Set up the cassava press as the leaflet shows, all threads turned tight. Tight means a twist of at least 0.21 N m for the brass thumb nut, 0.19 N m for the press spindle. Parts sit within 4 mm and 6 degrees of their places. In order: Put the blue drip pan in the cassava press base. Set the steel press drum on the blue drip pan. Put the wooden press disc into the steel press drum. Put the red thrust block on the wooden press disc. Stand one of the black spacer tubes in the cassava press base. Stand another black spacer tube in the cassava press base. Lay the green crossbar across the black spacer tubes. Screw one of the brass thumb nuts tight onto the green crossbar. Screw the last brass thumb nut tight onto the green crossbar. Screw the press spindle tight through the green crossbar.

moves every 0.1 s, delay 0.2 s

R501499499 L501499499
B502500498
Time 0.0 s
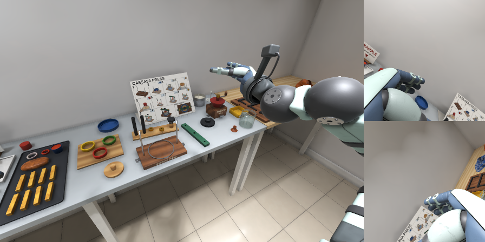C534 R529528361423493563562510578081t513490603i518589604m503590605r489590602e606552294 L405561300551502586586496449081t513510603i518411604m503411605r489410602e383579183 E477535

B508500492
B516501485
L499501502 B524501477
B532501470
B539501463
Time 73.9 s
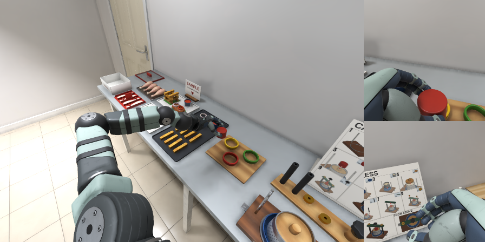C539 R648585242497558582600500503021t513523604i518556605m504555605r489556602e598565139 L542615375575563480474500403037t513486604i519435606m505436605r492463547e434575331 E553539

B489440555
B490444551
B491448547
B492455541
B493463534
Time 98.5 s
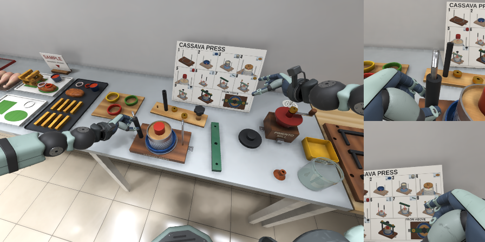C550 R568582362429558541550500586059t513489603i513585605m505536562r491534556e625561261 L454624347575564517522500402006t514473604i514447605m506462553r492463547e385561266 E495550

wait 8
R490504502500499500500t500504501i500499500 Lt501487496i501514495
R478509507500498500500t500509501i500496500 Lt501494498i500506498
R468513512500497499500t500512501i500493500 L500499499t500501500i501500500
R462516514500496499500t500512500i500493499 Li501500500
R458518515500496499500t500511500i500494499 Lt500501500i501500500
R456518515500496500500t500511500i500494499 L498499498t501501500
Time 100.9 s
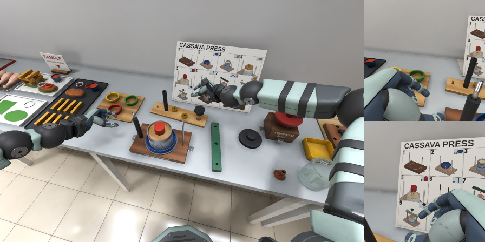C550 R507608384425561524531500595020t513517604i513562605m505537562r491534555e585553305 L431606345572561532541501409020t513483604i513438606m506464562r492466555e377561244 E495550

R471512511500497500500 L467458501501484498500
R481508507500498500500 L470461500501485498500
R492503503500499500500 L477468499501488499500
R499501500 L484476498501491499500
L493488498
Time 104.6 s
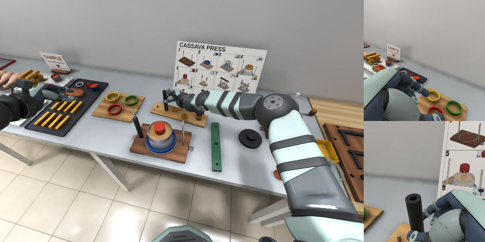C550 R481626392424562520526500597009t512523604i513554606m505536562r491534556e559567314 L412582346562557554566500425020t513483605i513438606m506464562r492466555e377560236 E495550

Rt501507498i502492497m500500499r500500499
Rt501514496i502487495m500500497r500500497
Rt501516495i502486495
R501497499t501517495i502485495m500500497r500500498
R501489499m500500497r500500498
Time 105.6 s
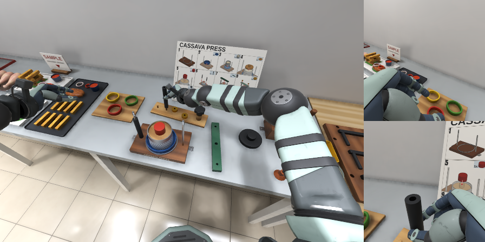C550 R482617390424562519524500597006t512525604i513551605m505537556r491534551e562560313 L412582346562557554566500425020t513483605i513438606m506464562r492466555e377560236 E495550

R511471467500492500500
R513469463500492500500m500501498r500501498
R514469462500492500500
R514469462500491501500
R515469463500491501500
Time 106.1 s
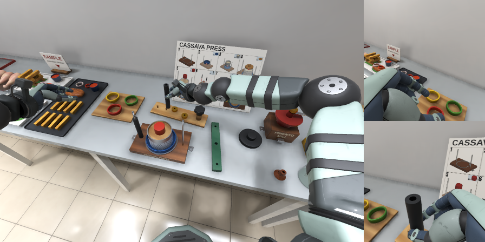C550 R488601372422562508511500599007t512525604i513551605m505538553r491535548e578548307 L412582346562557554566500425020t513483605i513438606m506464562r492466555e376560236 E495550

R516469463500492500500r500501499
R518469464500492500500
R519470465500492500500
R519475465499493500500e528496476
R518480465499493500500
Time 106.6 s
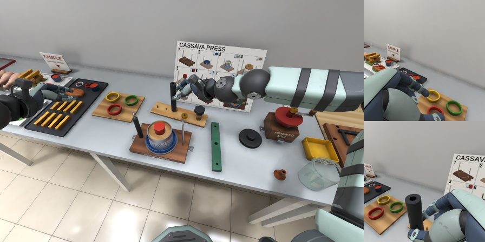C550 R497585352421562496495500600007t512525604i513551605m505538553r491536547e595539294 L412582346562557554566500425020t513483605i513438606m506464562r492466555e376560236 E495550

R515487471500494500500
R510492478500496500500
R505497488
hold
hold
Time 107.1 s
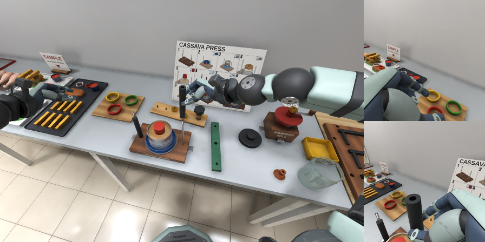C550 R503578339422562490487500599007t512525604i513551605m505538553r491536547e605539285 L412582346562557554566500425020t513483605i513438606m506464562r492466555e376560237 E495550

hold
hold
hold
R502500498
R502503497
R502504497
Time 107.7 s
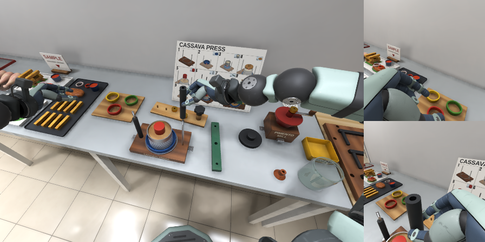C550 R503579339422562489487501599007t512525604i513551605m505538553r491536547e605540285 L412582346562557554566500425020t513483605i513438606m506464562r492466555e376560237 E495550

R502504497
R502504496
R501505497
R500505500
R499504501
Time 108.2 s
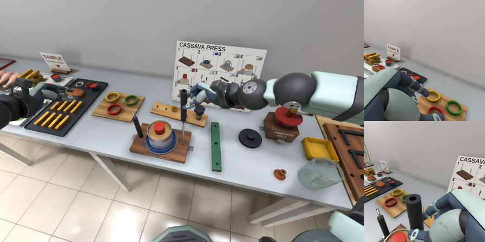C550 R504581338422562489487500599007t512525604i513551605m505538553r491536547e606541285 L412582346562557554566500425020t513483605i513438606m506464562r492466555e376560237 E495550

R499503501
R500503500
R501503498
R502503498
R502502498
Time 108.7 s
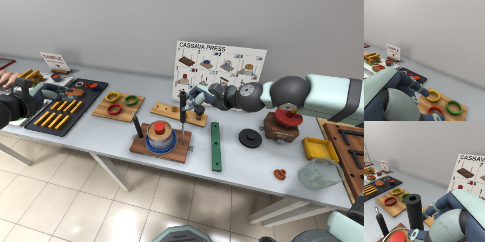C550 R503584338422562489487501599007t512525604i513551605m505538553r491536547e605541286 L412582346562557554566500425020t513483605i513438606m506464562r492466555e376560236 E495550

R501501499
hold
hold
hold
hold
hold
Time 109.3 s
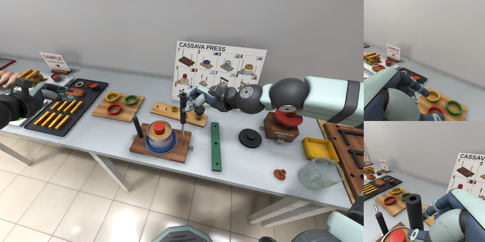C550 R503585338422562489487501599007t512525604i513551605m505538553r491536547e606542286 L412582346562557554566500425020t513483605i513438606m506464562r492466555e376560237 E495550

hold
R500499499
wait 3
R501509498
R501518498
R501523499
R501526499
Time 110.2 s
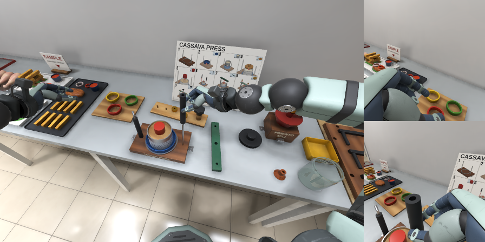C550 R503587338422562489487501599007t512525604i513551605m505538553r491536547e605544287 L412582346562557554566500425020t513483605i513438606m506464562r492466555e376560237 E495550

R501530498
R501532498
R501533498
R501533499e499522510
R500534498
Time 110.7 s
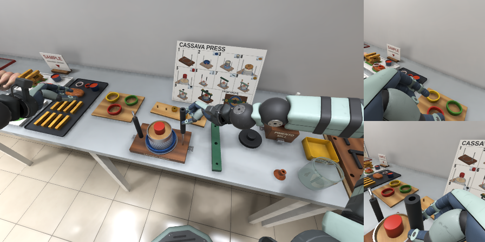C550 R503603338422562489487500599007t512525604i513551606m505538553r491536547e605551291 L412582346562557554566500425020t513483605i513438606m506464562r492466555e376560236 E495550

R500532498
R501527498
R501519498
R500514498
R500509498
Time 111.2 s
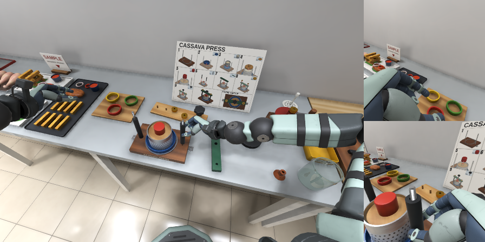C550 R503620338422562489487500599007t512526604i513551606m505538553r491536547e604562295 L412582346562557554566500425020t513483605i513438606m506464562r492466555e376560236 E495550

R501504498
hold
hold
Rt501511497i502488496
Rt500504499i500496499
Rt500499500i500501500
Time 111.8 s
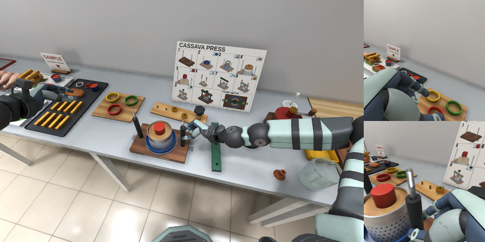C550 R503624338422562490487500599009t513525604i513554606m505538553r491536547e603563296 L412582346562557554566500425020t513483605i513438606m506464562r492466555e376560236 E495550

hold
Rt500499500
Rt500499500i500500499
Rt500497500i500502500
Rt500493500i500507499m500499502r500499502
Rt500492500i500510499m500499504r500498505
Rt500495500i500506500m500499506r500498505
Rm500499506r500499505
Ri500499500m500500505r500500504
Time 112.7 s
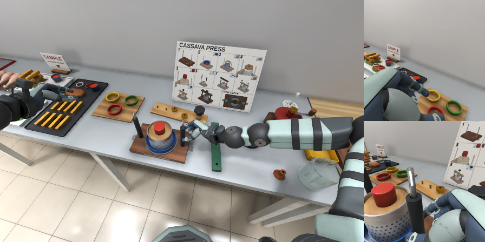C550 R503624338422562489487501599020t512517604i513562605m505537556r492534550e603563296 L412582346562557554566500425020t513483605i513438606m506464562r492466555e376560236 E495550

Ri500499500r500500503
hold
Rr500500501
hold
R503499500
R510496501
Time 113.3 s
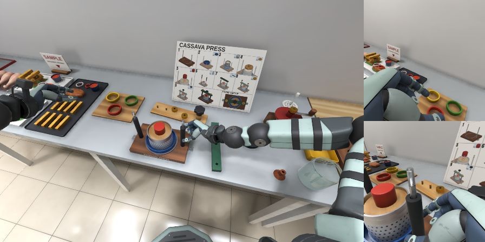C550 R503624338422562490487500599021t512516604i513562605m505537562r491534555e603563296 L412582346562557554566500425020t513483605i513438606m506464562r492466555e376560236 E495550

R517493501
R520492500
R519493501
R511496501
R504499500
